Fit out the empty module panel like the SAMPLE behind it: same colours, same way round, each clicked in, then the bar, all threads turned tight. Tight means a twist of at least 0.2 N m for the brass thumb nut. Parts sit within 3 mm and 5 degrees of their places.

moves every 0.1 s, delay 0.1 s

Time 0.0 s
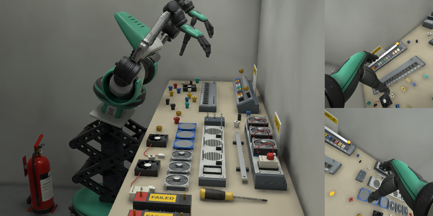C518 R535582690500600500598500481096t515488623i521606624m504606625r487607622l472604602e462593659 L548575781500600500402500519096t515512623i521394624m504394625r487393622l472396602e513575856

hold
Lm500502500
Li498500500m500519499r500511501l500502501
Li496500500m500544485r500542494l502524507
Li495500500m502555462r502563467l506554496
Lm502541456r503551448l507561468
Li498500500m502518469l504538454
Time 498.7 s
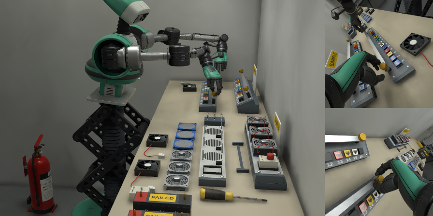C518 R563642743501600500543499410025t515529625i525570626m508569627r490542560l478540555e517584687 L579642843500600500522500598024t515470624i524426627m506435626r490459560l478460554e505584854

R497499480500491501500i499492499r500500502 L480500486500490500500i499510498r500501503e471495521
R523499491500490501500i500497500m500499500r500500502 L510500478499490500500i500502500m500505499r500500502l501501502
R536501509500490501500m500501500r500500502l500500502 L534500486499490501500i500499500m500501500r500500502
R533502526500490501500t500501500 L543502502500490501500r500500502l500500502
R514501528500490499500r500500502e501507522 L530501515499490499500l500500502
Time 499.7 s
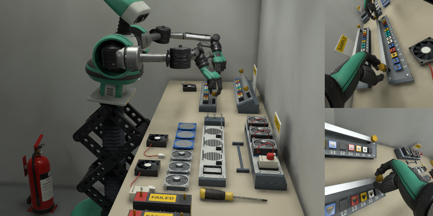C518 R561642741501600500572500430021t515531624i525569627m507565626r490541565l479539559e516584675 L576642842500600500484500599022t514469624i524433626m505431627r490459565l478461559e490584863

R518499493500490500500i499495498m500499499 L508499483500490500500i500503500m501506498e500496500
R533501518499490500500i500499499 L536501496499490501500i500501500e528494486
R527502532499490501500m500501501 L541502512499490501500i500499500m500500499e529497484
R508500536500490500500i500501501 L529501525500490499500t492498500m500499500e518499490
R490502519501491499500t510511500 L504502523500490499500t488489499
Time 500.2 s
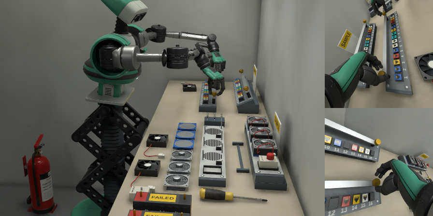C518 R568642745500600500584500445023t511525625i524563625m506563625r490540566l479539560e516584680 L582642841500600500465500594024t520476625i523438625m507437625r490459566l478461559e496582860

R474500493501491499500t503504500 L475500510500490500500t497495499
R474498470500490500500t500501500e492494457 L461498490501490500500t500499500l501500501
R484498458500490500500t499499500e489493454 L462498472501490500500
R500499469500491500500i499496499m499489497 L482498473500490500500i500511498
R518500494500490500500i498493498m500497499 L510499483500490500500m500506498
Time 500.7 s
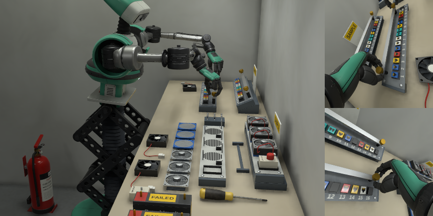C518 R561642737501600500592500461019t515531624i524566626m506564626r490540566l479539560e512582664 L572642838500600500449500586019t515469624i523436625m507434626r490459566l479461560e480584868

R525500522499490501500i500498499 L532500503499490500500i500501500
R517502540499490501500m500501500 L537504525499490501500m500501500
R498501538501490500500i500501500e506499524 L521502533500490500500i500499500
R484501521501490499500t513510499 L500501530501489498500t484495499
R480501492500490500500t504505499 L479501507500490499500t490492498
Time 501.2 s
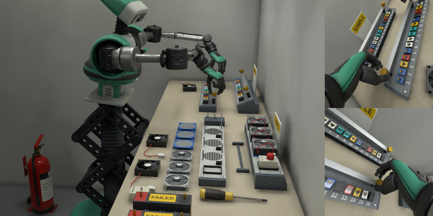C518 R565642748500600500598500479019t514528625i524563625m506563625r490540566l479539560e514582671 L582642845499600500433500575020t518473625i523438625m507437625r490459566l479461560e484584866

R483500464500490500500t501501500 L466499481500490499500t497498499
R497499456500491500500t499499500 L473498464500490500500t499500500i501501500
R510500465500491500500m498489497e488498471 L489498461501491501500i502512498
R516499493500491500500i498492499 L509499482500491501500
R517499526500490500500m500499500 L527500511500490501500i500501500
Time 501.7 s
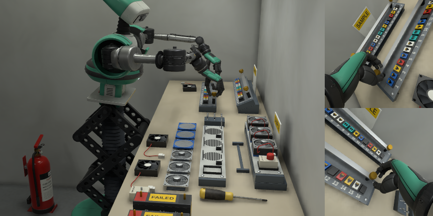C518 R564642736500600500600500495019t516530624i524565625m506563625r490540566l479539560e510582656 L574642836500600500421500562018t514469624i524436625m507435626r490459566l479461560e474585869

R505502542500490501500i500499500m500501500 L526504533499490501500
R489501539500490500500 L512502540500490500500
R480500518500490499500t511509500e500497500 L494502531501489499500t484495500
R481500488500490500500t504505500i500501500e490495474 L478501504500490499500t489490499
R493499465500491500500t500502500e484497462 L475499476500490500500t498497500
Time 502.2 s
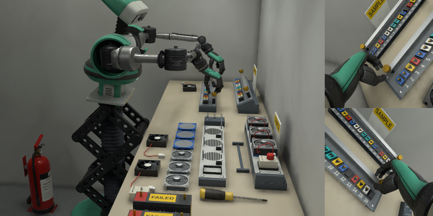C518 R562642748500600499599500515018t516530624i524562625m506563625r490540566l479539560e511582660 L579643847499600500410500544018t515471625i524437625m507437625r490459566l479461560e473586869

R509499455500491500500t499500500e482500462 L484497457500490500500t501500500
R520501467500491500500m498489497e489501478 L499498457500491501500i501512498
R522501492500491500500i498493499m499492498 L514499479500491501500i500510498
R510499523500490500500m500498500 L521498512500490500500i500502500
R493500542499490501500i500499500m500501501 L516503539500490500500i500499500
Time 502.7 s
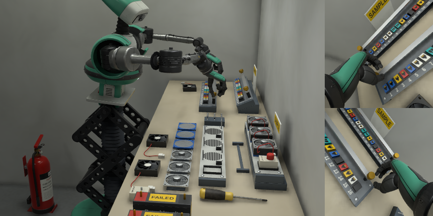C518 R568642737500600500595499533017t515531624i523563625m506562625r490540566l479539560e508582654 L579642834500600500404500527016t515469625i524439625m507437625r490459566l479461560e476585868

R479500534500490500500 L500502541500490500500
R471500516501490500500t511507500m500501500e498498496 L483502532501489500500
R484500488500491500500t506507499 L478502510501489500500t477494499
R502500467500490500500t501502500 L483501473500491500500
R521500463500490500500 L498500458500490500500t499499500
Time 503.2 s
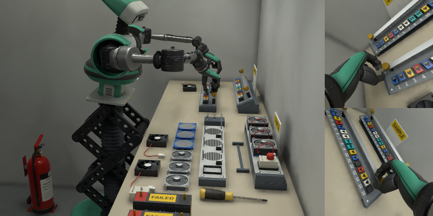C518 R559642746500600500588500548017t516531624i524563625m506564625r490540566l479539560e508582654 L576642847500600500400500509019t516471625i523436626m507437625r490459566l479461560e470586870

R534501470500492500500m498493498 L513500455500491501500i501508499
R525502493500492500500m499491497 L519499478500491501500i500513498
R505500521500490500500i499496499m500498499e511499520 L517499511500491500500t501500500i500504499
R484499534500490500500i500499500e509497517 L504500537500490500500i500501500
R468499529499490499500m500501501e503497506 L486501543499490500500i500498500
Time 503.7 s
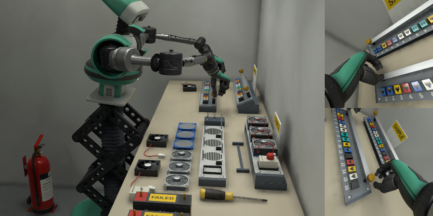C518 R568643742500600500576500565019t511528625i524563625m506562625r490540566l479539560e508583653 L582642838500600500401500489018t519471625i524439625m507437625r490459566l479461560e477585868

R467499511500490500500t509505500 L476501528500489500500
R483498486500491500500t509508499 L475502505501489500500t479497500
R508499473500491500500t502502499 L490501478500490500500t485494498
R531501470500490500500m500498499 L510500459500491501500t497498499
R539502480500491500500t498499500m499493498 L523500462500491501500t501500500i501507499e539493491
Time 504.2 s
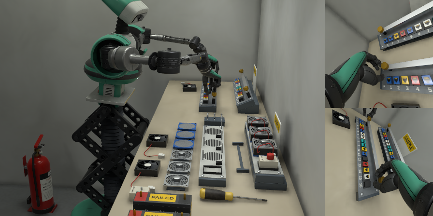C518 R561642743501600500563500578020t517531624i524563626m507571628r490540566l479539560e505584648 L574642844500600500405500468020t513469624i522430626m507437625r490459566l479461560e474585869

R528502500500491500500m499491497 L527500479500492500500t502501501i501511499e535491491
R502501518500490500500m500498499 L514498510501491500500i500505499
R475500528500490500500m500501500 L493499536500490500500t501500500i500501500
R463498520500490499500e498498495 L476500536499490500500i501499500
R463498502500490500500t508503500 L468500522500489500500
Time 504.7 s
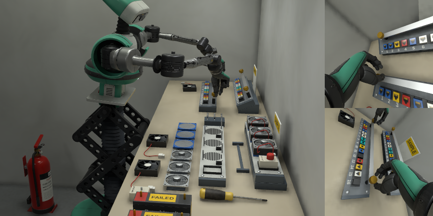C518 R567643743500600500550500587020t508527624i524563626m506562625r490540566l479539560e508586653 L582642840500600500411500455018t522471625i523439625m507437625r490459566l479461560e481584867

R484498485500490500500t510509499 L475501500501489501500t486498500
R514499475500490500500t503503500 L496500475500490500500t487495499
R535501480500491501500t500501500 L519501465500491500500t497499500
R545502492500491500500 L535500468500492500500e547488483
R536503499500493500500m499491498 L535500474500495501500t501500500i501508498
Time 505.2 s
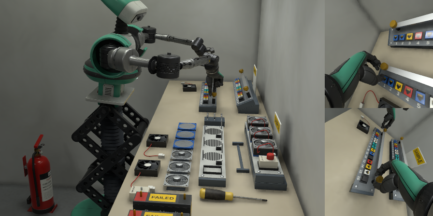C518 R565642741500600500530500595021t516530625i525565626m507567626r490540566l479539560e508589654 L576643841500600500424500435021t514470624i524430627m506437625r490459566l479461560e486583865

R519501499i499497499m500498500 L520498483500498500500i500504499
hold
Rm500501500 L496498502i500499500
Ri500501500
hold
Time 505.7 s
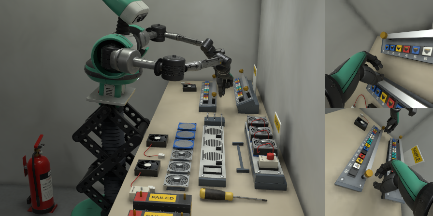C518 R572642740500600500527500596017t516531624i524562625m506563625r490540566l479539560e509590656 L583642834500600500426500433017t514469624i524437625m507437625r490459566l479461560e492581862

L502501499
R502502498 L501501500
hold
R499500501
hold
